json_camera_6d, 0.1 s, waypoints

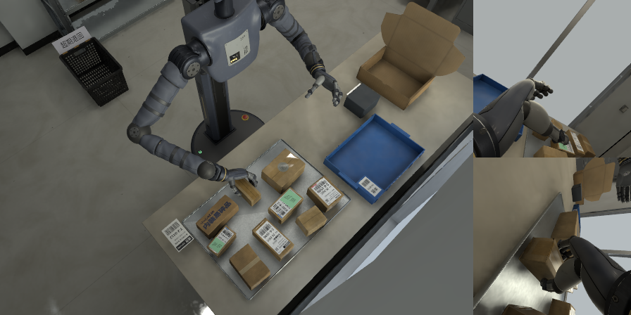R 38 133 1504, 44 77 46, 75 -60 29, 54, tips 15 12 124, 21 81 125, 4 81 125, -12 82 122, -27 80 110. L 338 -235 1384, -39 86 -34, -88 -23 41, 95, tips 15 13 123, 21 -96 125, 4 -98 125, -13 -98 122, -28 -97 106. Base. Camera 1426, -4 -47 -88
{"right": {"position": [0.038, 0.133, 1.504], "rotation": [-0.497, -0.220, 0.839, 0.748, -0.600, 0.285], "gripper": 0.054, "thumb": [0.015, 0.012, 0.124], "index": [0.021, 0.081, 0.125], "middle": [0.004, 0.081, 0.125], "ring": [-0.012, 0.082, 0.122], "little": [-0.027, 0.080, 0.110]}, "left": {"position": [0.338, -0.235, 1.384], "rotation": [-0.275, -0.459, -0.845, -0.880, -0.234, 0.413], "gripper": 0.095, "thumb": [0.015, 0.013, 0.123], "index": [0.021, -0.096, 0.125], "middle": [0.004, -0.098, 0.125], "ring": [-0.013, -0.098, 0.122], "little": [-0.028, -0.097, 0.106]}, "base": [0.000, 0.000, 0.000]}

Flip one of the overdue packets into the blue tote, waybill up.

{"right": {"position": [0.038, 0.133, 1.504], "rotation": [-0.497, -0.220, 0.839, 0.748, -0.600, 0.286], "gripper": 0.038, "thumb": [0.015, 0.015, 0.124], "index": [0.021, 0.075, 0.125], "middle": [0.004, 0.076, 0.125], "ring": [-0.012, 0.075, 0.122], "little": [-0.028, 0.076, 0.109]}, "left": {"position": [0.316, -0.216, 1.369], "rotation": [-0.367, -0.470, -0.803, -0.827, -0.230, 0.513], "gripper": 0.083, "thumb": [0.015, 0.003, 0.124], "index": [0.021, -0.095, 0.125], "middle": [0.004, -0.096, 0.125], "ring": [-0.013, -0.096, 0.122], "little": [-0.027, -0.096, 0.107]}, "base": [0.000, 0.000, -0.001]}
